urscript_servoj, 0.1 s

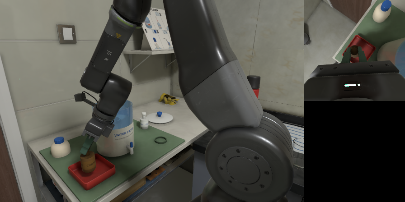R joints -20 33 106 48 21 -74, 478 169 124, 31 40 -86, 79 -61 0, 22. Torso joints 434. Camera -67 288 439, 78 -54 -30, -57 -82 -1
servoj([-0.3475, 0.5730, 1.8499, 0.8371, 0.3720, -1.2988])
rq_move(205)
set_torso([0.434])

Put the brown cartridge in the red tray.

servoj([-0.3335, 0.6157, 1.8448, 0.9184, 0.3555, -1.3973])
rq_move(255)
